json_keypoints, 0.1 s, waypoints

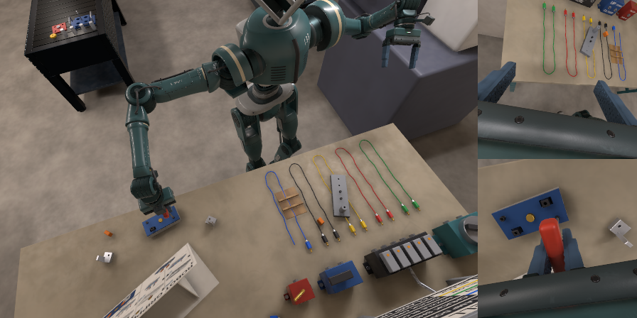R 260 -663 125, 1 0 -100, 17 98 0, 16. L 343 339 321, 58 -45 -68, -42 -88 23, 110. Base. Camera 700 -551 1025, -45 22 -87, 55 83 -7
{"right": {"points": [258.7, -663.0, 245.0, 256.9, -680.4, 124.9, 263.1, -645.1, 125.1]}, "left": {"points": [273.6, 393.4, 402.4, 315.9, 282.0, 335.9, 370.5, 396.2, 306.4]}, "base": [0.0, 0.0, 0.000]}

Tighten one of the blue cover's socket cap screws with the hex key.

{"right": {"points": [259.6, -662.2, 249.0, 258.7, -672.6, 129.0, 261.5, -652.8, 129.0]}, "left": {"points": [273.4, 393.2, 402.0, 315.7, 281.8, 335.6, 370.4, 396.0, 306.1]}, "base": [-0.1, 0.0, 0.000]}
